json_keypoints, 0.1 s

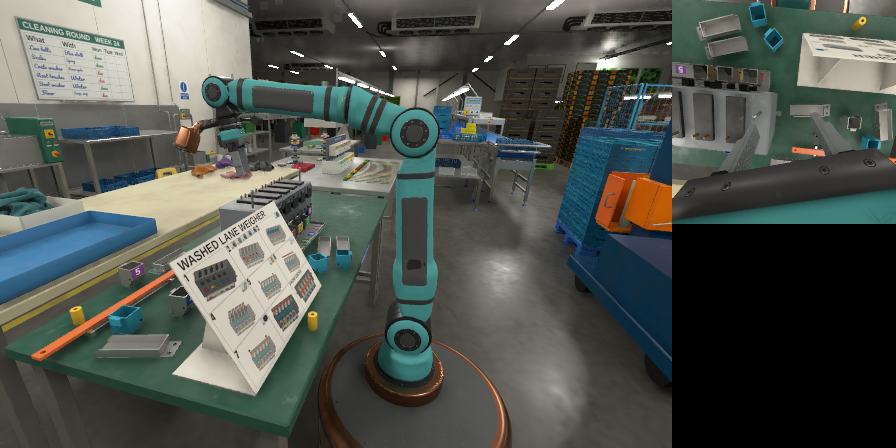R 310 479 343, -6 -19 -98, -98 18 2, 72. Base. Camera -708 437 531, 91 -23 -34, -24 -97 2
{"arm": {"points": [317.1, 501.9, 460.2, 355.7, 470.5, 341.7, 265.2, 487.4, 343.5]}, "base": [0.0, 0.0, 0.000]}

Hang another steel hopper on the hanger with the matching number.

{"arm": {"points": [281.9, 559.7, 447.9, 329.1, 546.0, 329.2, 238.7, 528.5, 330.9]}, "base": [0.0, -0.1, 0.000]}
